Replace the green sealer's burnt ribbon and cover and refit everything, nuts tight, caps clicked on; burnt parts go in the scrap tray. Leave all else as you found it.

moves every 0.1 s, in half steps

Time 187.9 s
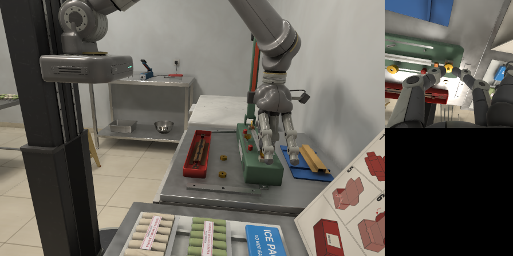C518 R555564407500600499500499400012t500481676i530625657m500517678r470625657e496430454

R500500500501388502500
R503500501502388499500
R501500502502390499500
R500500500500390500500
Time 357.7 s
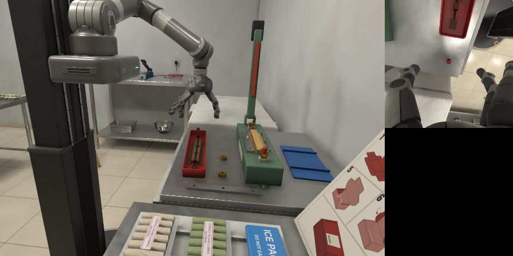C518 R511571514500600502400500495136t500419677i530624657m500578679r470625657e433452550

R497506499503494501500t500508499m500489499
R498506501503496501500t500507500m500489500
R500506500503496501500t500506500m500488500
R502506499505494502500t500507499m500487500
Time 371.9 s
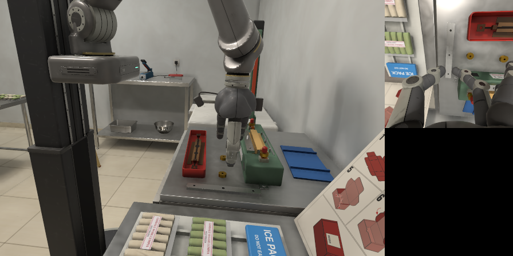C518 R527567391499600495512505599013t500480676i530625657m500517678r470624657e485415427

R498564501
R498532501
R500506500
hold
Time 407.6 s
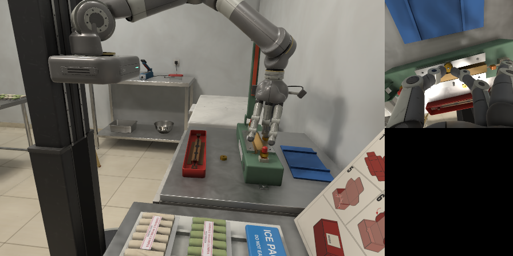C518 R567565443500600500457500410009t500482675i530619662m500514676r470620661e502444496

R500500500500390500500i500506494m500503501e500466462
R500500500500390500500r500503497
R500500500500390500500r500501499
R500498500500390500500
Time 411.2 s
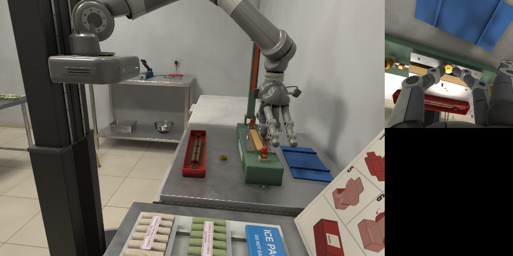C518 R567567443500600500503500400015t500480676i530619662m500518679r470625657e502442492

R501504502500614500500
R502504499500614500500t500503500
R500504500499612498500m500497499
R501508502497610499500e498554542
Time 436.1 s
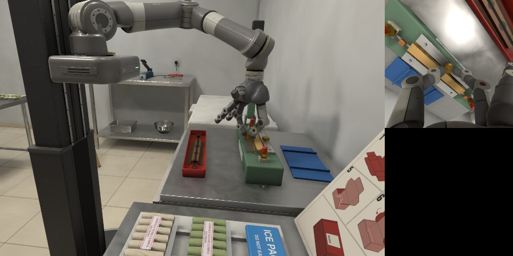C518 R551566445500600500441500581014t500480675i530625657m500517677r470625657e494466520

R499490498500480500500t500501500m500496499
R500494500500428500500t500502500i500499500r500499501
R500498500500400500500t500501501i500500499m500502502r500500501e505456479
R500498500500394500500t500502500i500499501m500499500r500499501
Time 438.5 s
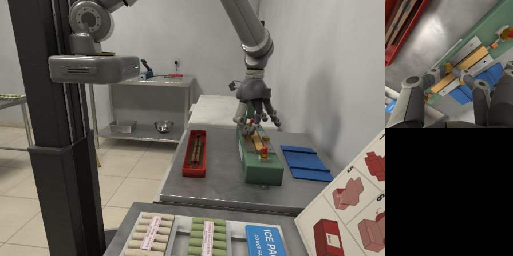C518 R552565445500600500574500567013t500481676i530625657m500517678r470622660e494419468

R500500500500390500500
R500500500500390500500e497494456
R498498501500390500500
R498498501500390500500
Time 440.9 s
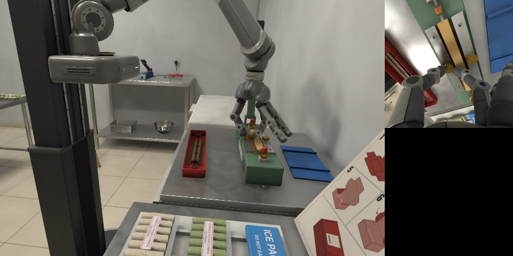C518 R551567444500600500577500436015t500480676i530625657m500518678r470622660e496426484

R503504501500612500500m500497499
R502504499500612500500e503540555
R502504499500612500500m500497499
R503506501497612499500t500502499m500497499
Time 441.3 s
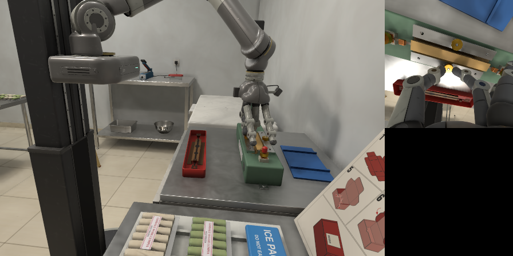C518 R551566444500600501502501400014t500480677i530625657m500518678r470622660e496434495

R502504499497612499500
R502504499500612500500
R502504499500612500500t500502499e500550546
R502504499500610500500
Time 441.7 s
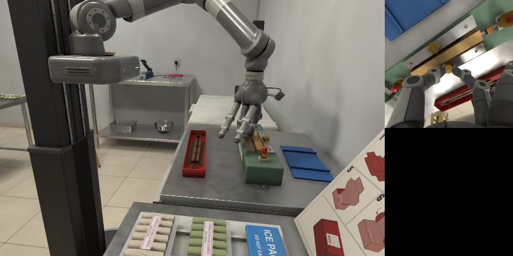C518 R551567445500600501426500433014t500481676i530625657m500518678r470622660e496443506

R502504499499608498500m500496499
R502504499500608500500
R502504499500608500500e498558535
R502504499498606501500
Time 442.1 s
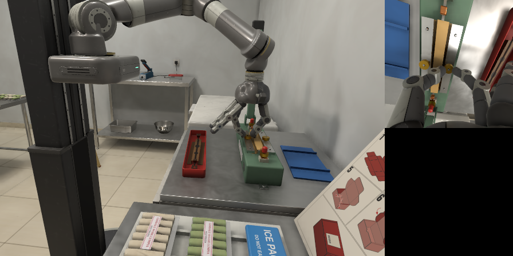C518 R551567445500600501400500498014t500481676i530625657m500518678r470622660e496454513

R500504500498606501500
R500504500500608500500
R500504500500608500500t500501499m500496499
R500498500500578500500t500497499m500500499
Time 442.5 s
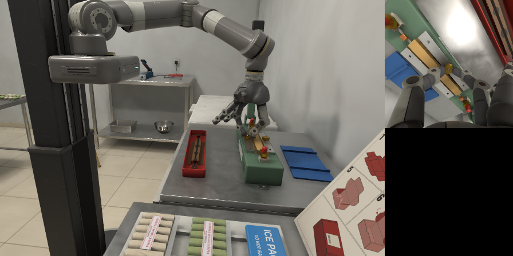C518 R551567445500600500435500576014t500480676i530625657m500518678r470622660e495465519

R500490500500534500500t500500499m500497499
R501490497500480500500t500501500m500497499e499488498
R499494498500428500500t500502500i500499501m500496499r500502498e502468487
R500498500500402500500t500501501i500499500m500501501r500503497
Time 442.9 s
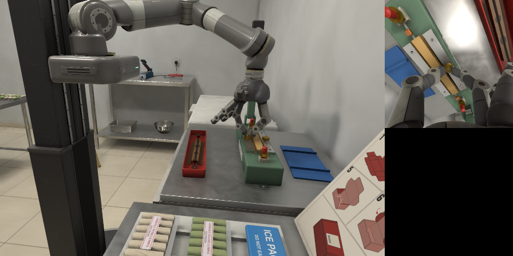C518 R551565445500600500417500555010t500481675i530624657m500514677r470621660e494463518

R500498500500394500500t500501500m500498500r500502498
R499498498500394500500t500500501i500502498m500502501r500505496
R499500498500394500500e504454473
R502500499500394500500r500503497
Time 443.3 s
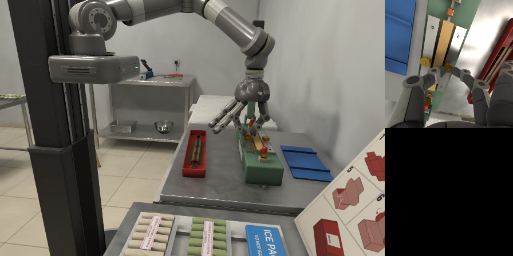C518 R551565444500600500403500477012t500481676i530622659m500516678r470624657e495451513

R502500499500392500500
R500500500500390500500m500501500
R500498500500390500500
R500498500500390500500e501458459
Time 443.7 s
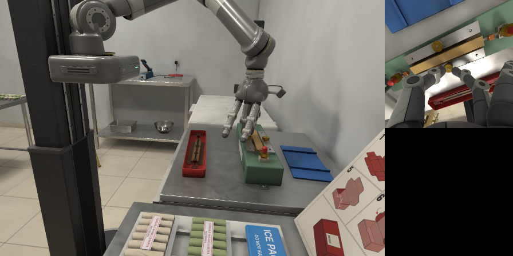C518 R552565445500600500444500417013t500481676i530623659m500517678r470624657e496440504

R500500500500390500500
R500500500500390500500
R502498499500390500500
R500500500500390500500e500468453
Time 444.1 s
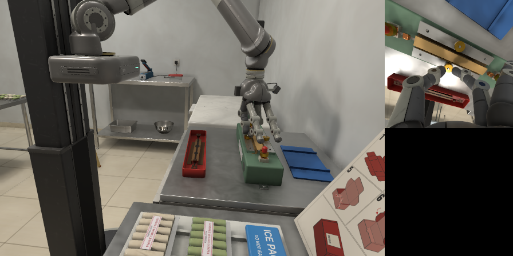C518 R552565444500600500536500407013t500481676i530623658m500517678r470624657e496431493

R500500500500390500500
R500500500500390500500
R500498500500390500500
R500500500500390500500e498478454
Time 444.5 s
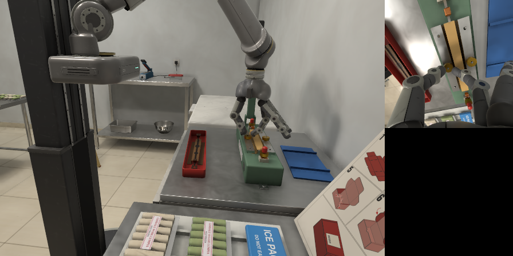C518 R552565445500600500594500467013t500481676i530623658m500517678r470624657e495424482

R500500500500390500500
R500500500500390500500
R500500500500390500500
R498500501500390500500
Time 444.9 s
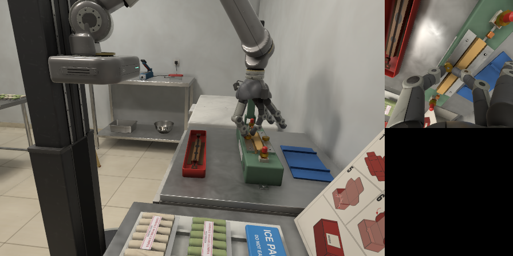C518 R552565445500600500587500550013t500481676i530623658m500517678r470624657e494420471

R498498501500390500500e497488456
R498500501500390500500
R500502500500390500500
R499500498500390500500
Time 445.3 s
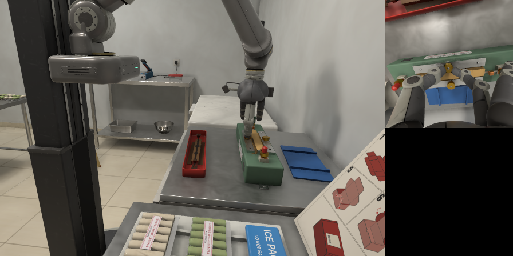C518 R552565445500600500519500598013t500481676i530623658m500517678r470624657e494418460

R499498498500390500500
R498498501500408500500e496498468
R500500500500452500500
hold
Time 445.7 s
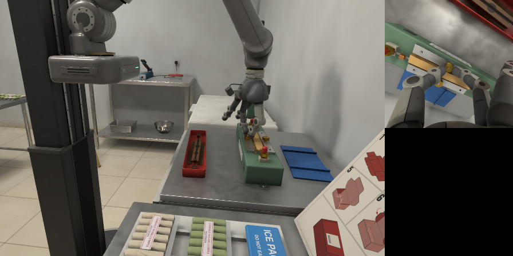C518 R552565445500600500466500594013t500481676i530623658m500517678r470624657e493417453

hold
hold
R500508500
R498514501500508500500
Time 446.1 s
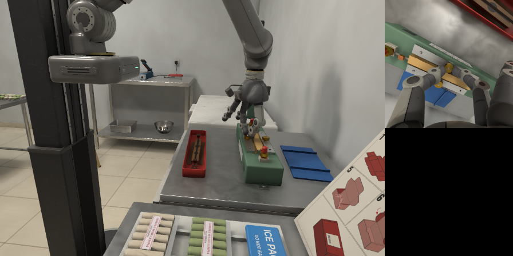C518 R552566445500600500467500594012t500481676i530623658m500517678r470624657e493417453

R500510500500548500500
R500506500500590500500
R503506501500608500500
R503506501500612500500t500500499
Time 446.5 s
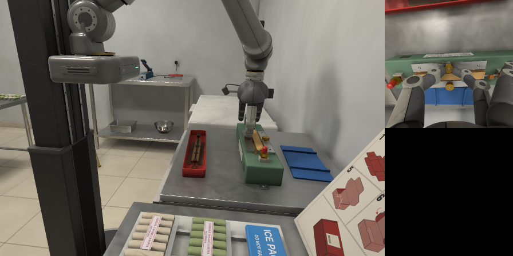C518 R552567445500600500532500595014t500480676i530623658m500518678r470624657e494418459

R500504500500614500500e507512555
R498504501500614500500
R500504500500612500500
R500504500501612502500t500501500
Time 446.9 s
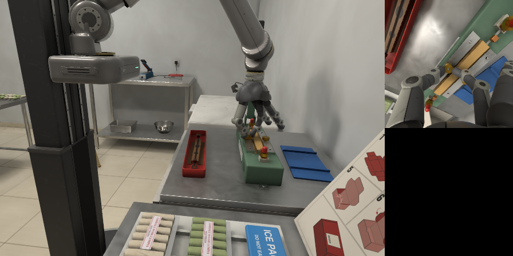C518 R552567444500600500593500538015t500480676i530623658m500518678r470624657e495421470

R500504500500614500500m500499501e504520554
R500502500500612500500t500502500
R501502502500612500500
R500504500500612500500m500498500e503528557
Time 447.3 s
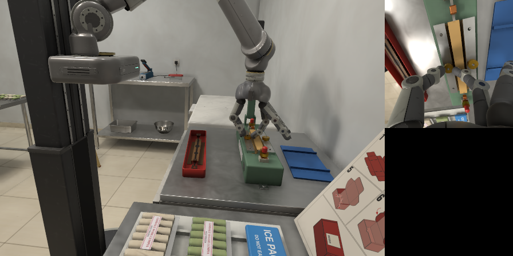C518 R552567444500600500589500454015t500480676i530623658m500518679r470624657e496425481

R500504500500612500500
R501504502500612500500m500498499
R501504502500612500500t500503500
R501504502500612500500e501540556
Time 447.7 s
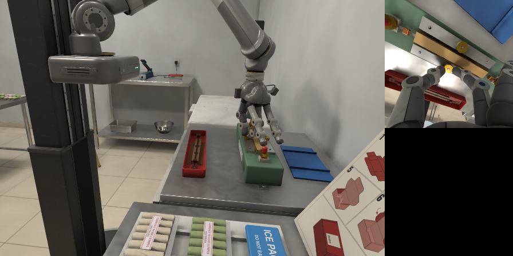C518 R551567444500600500524501403015t500480676i530623658m500518679r470624657e496431492

R503504501500614500500
R502504499499614498500t500503499m500497499
R502504499499612498500
R500504500500612500500t500503499e499552548
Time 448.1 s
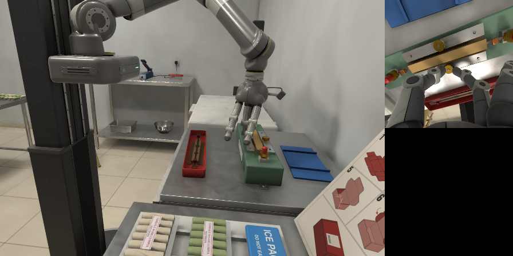C518 R551567445500600500442501418014t500481676i530623658m500518678r470624657e496440503

R500506500500610500500m500496499
R500508500500608500500
R500508500500608500500
R500510500501608502500t500503499
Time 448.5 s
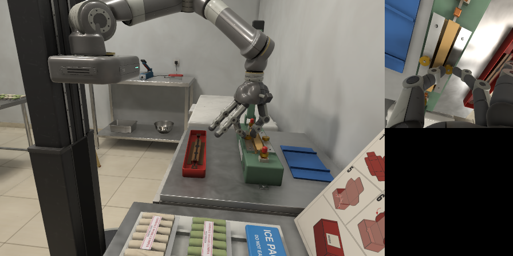C518 R551567444501600500401501487014t500481676i530623658m500519678r470624657e496451511

R499508503501608502500m500495498e497560533
R499508503500606500500
R500508500500584500500m500494498
R499508498501556502500m500493498
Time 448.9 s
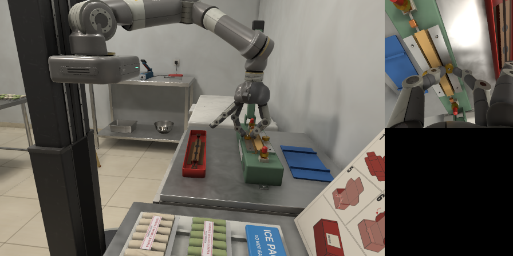C518 R552567445501600500413501549015t500481676i530623658m500519678r470624657e495461517

R499508498501530502500
Rm500493498
hold
Rm500492498
hold
Rt500502500m500491498
hold
Rm500491498
Rm500491498
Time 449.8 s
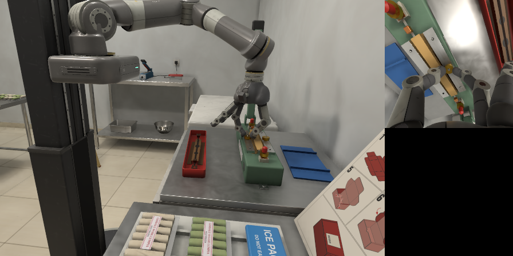C518 R551567445500600500420500560014t500481676i530623658m500518678r470624657e495463518

R500508500500524500500
R500508500500558500500t500501500m500492498
R500496500502552504500t500497500m500496498
R502482499506524506500t500496500m500497498
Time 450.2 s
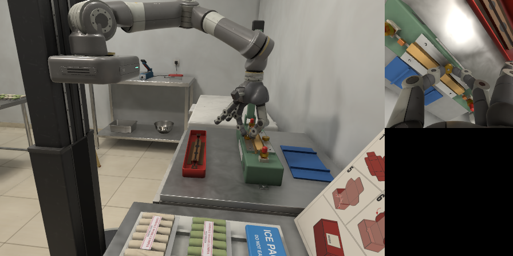C518 R551567445500600500437500578014t500480676i530623658m500518679r470624657e495466519

R503480496m500499498
Rm500505501
R499498503m500506501
Rm500505501
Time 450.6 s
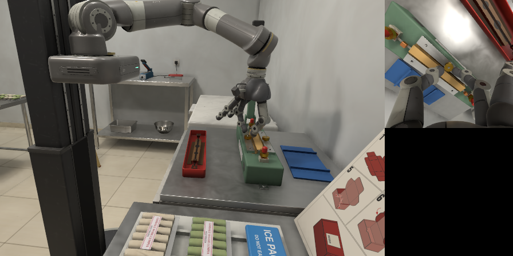C518 R552564445498600502442497581018t500477676i530623658m500518677r470624657e496464517

Rm500503501
hold
hold
hold
hold
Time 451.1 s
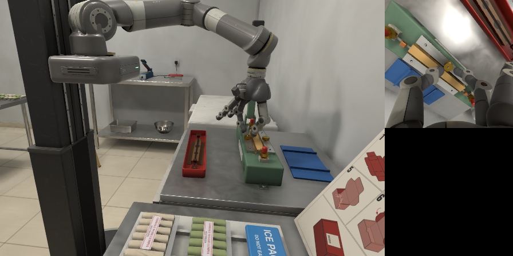C518 R552564445498600502442497581021t500477676i530623658m500521678r470624657e496464517

R490466494t500494500m500505500
R479430486t500486500m500514500
R461420473499500498500t500482500m500518500
R443426462497500499500e479448502
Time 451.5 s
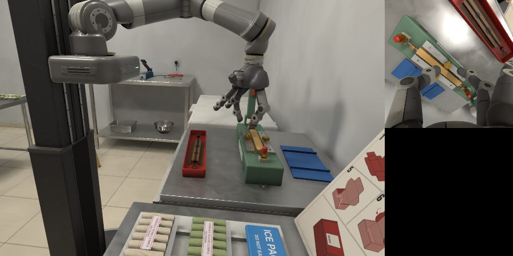C518 R547552442499600502442498581044t500466676i530623658m500533678r470624657e493454517

R440428460497500499500
R442434463497500499500
R462460475
R488486491
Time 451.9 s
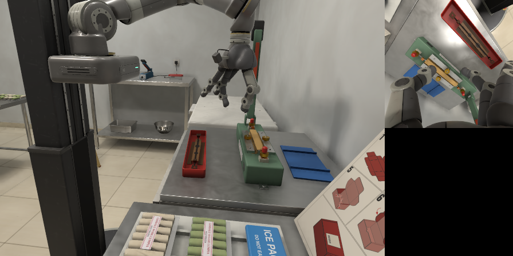C518 R535539434501600501442500581059t500458676i530623658m500540678r470624657e488444517

hold
hold
hold
hold
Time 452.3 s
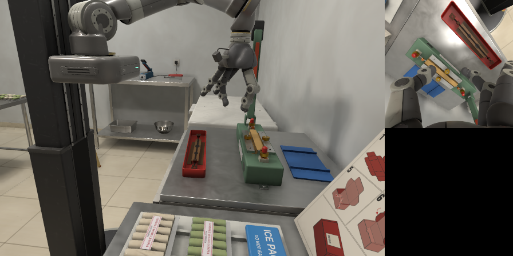C518 R535539434500600500442500581059t500458676i530623658m500540678r470624657e488444517

hold
hold
hold
hold
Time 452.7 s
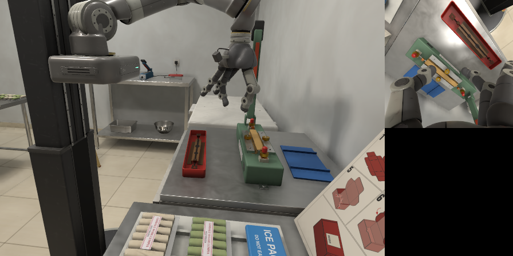C518 R535539434500600500442500581059t500458676i530623658m500540678r470624657e488444517

hold
hold
hold
hold
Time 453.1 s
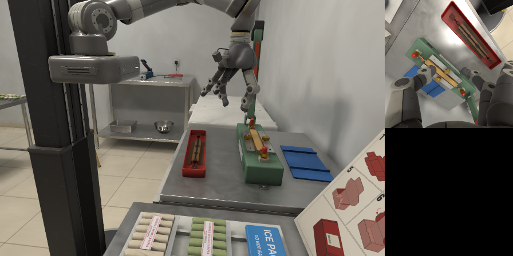C518 R535539434500600500442500581059t500458676i530623658m500540678r470624657e488444517

hold
hold
hold
hold
